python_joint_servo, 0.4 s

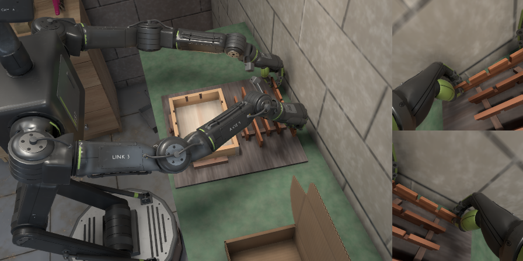R joints 66 0 -56 37 26 -47 41, 734 -39 74, 15 10 -98, 99 -1 15, 2, tips 16 37 125, 26 53 126, 7 54 125, -10 41 57, -22 41 51. L joints 65 17 -61 46 42 -44 33, 735 159 71, 15 -11 -98, -99 0 -15, 2, tips 16 -36 124, 25 -53 125, 8 -53 125, -10 -42 56, -22 -41 51. Torso joints 451. Base. Camera 389 -744 1021, 3 62 -78, 98 -17 -10
right.servo_j([1.150, 0.004, -0.970, 0.641, 0.454, -0.824, 0.711])
right.gripper.move(0.002)
right.move_thumb(0.016, 0.037, 0.125)
right.move_index(0.026, 0.053, 0.126)
right.move_middle(0.007, 0.054, 0.125)
right.move_ring(-0.010, 0.041, 0.057)
right.move_little(-0.022, 0.041, 0.051)
left.servo_j([1.141, 0.304, -1.071, 0.811, 0.734, -0.769, 0.568])
left.gripper.move(0.002)
left.move_thumb(0.016, -0.036, 0.124)
left.move_index(0.025, -0.053, 0.125)
left.move_middle(0.008, -0.053, 0.125)
left.move_ring(-0.010, -0.042, 0.056)
left.move_little(-0.022, -0.041, 0.051)
torso.move(0.451)
base.move(0.000, 0.000, 0.000)

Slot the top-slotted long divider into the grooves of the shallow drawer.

right.servo_j([1.105, 0.147, -0.950, 1.073, 0.422, -1.104, 0.811])
right.gripper.move(0.000)
right.move_thumb(0.018, 0.062, 0.114)
right.move_index(0.021, 0.041, 0.121)
right.move_middle(0.006, 0.044, 0.119)
right.move_ring(-0.010, 0.042, 0.056)
right.move_little(-0.021, 0.041, 0.051)
left.servo_j([1.128, 0.462, -1.043, 1.193, 0.686, -0.987, 0.713])
left.gripper.move(0.000)
left.move_thumb(0.018, -0.060, 0.114)
left.move_index(0.021, -0.042, 0.120)
left.move_middle(0.005, -0.041, 0.119)
left.move_ring(-0.011, -0.043, 0.056)
left.move_little(-0.021, -0.041, 0.051)
